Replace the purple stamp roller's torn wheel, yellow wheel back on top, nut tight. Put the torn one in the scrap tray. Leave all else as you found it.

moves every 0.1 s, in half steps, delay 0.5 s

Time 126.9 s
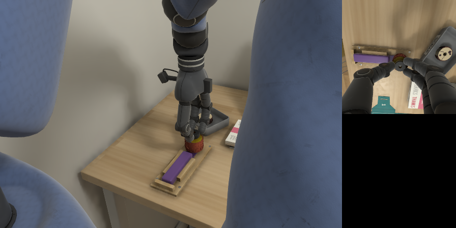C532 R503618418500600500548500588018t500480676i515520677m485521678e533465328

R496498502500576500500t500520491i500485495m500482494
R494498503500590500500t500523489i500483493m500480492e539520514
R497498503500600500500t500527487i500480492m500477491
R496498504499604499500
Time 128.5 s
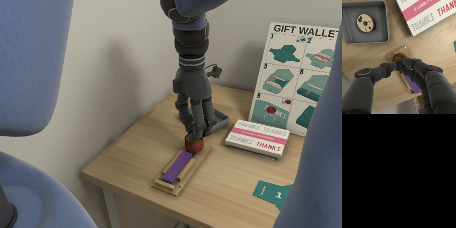C532 R503618420500600500540500408015t500482676i515519677m485521677e559481336

R497500500500546500500
R499500499500546500500t500523489i500482493m500479492
R499498499500546500500t500526487i500480492m500477491e514514505
R499500499500546500500
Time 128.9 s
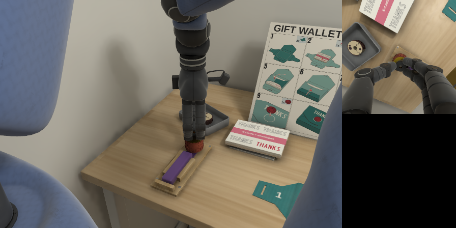C532 R504618420500600500490500401015t500482676i515519677m485520677e565485338

R499500499500546500500t500524488i500481492m500478491
R499500499500548500500t500525488
R499500499500548500500t500526487i500480492m500477490e510516507
R497500500500548500500
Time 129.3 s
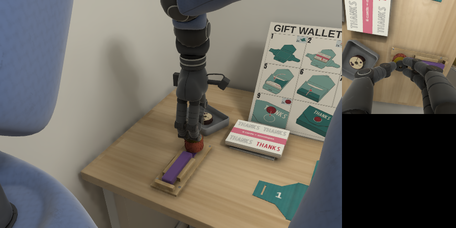C532 R504618420500600500457500410015t500482676i515518677m485520677e568489339

R497500500500546500500
R497500500499536499500
R497498500500492500500
hold
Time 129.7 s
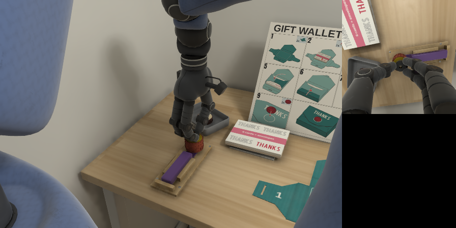C532 R505618419500600500429500430015t500482676i515518677m485521678e571492340

hold
hold
hold
R497498500501498499500t500520491i500485494m500482493
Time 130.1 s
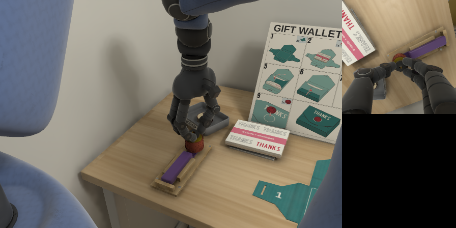C532 R505618419500600499413499450015t500482676i515518677m485521678e573494341

R497498500501494499500t500507497i500495498m500494498
R497498500500492500500t500499500i500501500m500501500
R497498500500492500500
R497496500500494500500t500499500i500501500m500502500
R497492500500492500500m500500499
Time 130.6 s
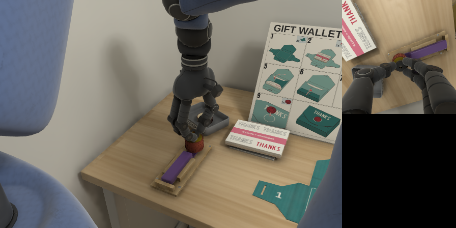C532 R505618419499600500418499443015t500482676i515518677m485521677e573494340

R497468500501474499500t500494500i500505500m500505500e487474485
R499442501503456500500t500483500i500516500m500515500e477454468
R503422506511440497500t500475500i500525500m500523500e481444450
R510418509520430493500t500473500i500528500m500527500e491444435
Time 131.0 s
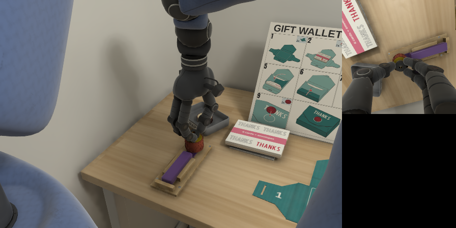C532 R505618419500600500421500438019t500480676i515520677m485523678e573493340

R516420512526430489500t500480500i500520500m500518500e499446426
R519424515532430486500t500489500e506452422
R519426518533432482500e508456420
R519426518533434479500e509462422
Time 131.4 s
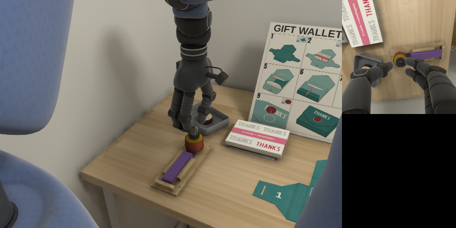C532 R505610420500600502438501422038t500470676i515529678m485531678e570488336

R519426518533434473500e508466423
R518428516534436469500e508470426
R518428516532438465500e507472430
R519428518532440462500e507478433
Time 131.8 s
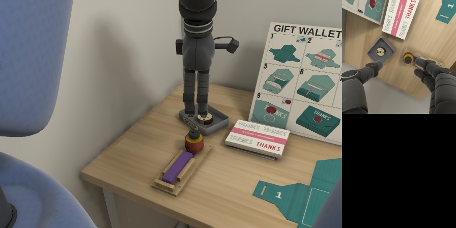C532 R509593423503597523487523404083t500446676i515552678m485553678e569476321

R518432516529446459500
R516438515528452461500
R510452512521464468500
R506470508515478478500
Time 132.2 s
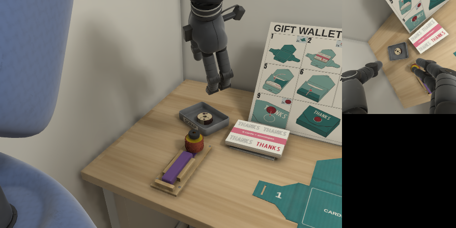C532 R513578428505588547538542418085t500446676i515553678m485553678e569467304

R502486504
R497496500503498497500
R497498500
hold
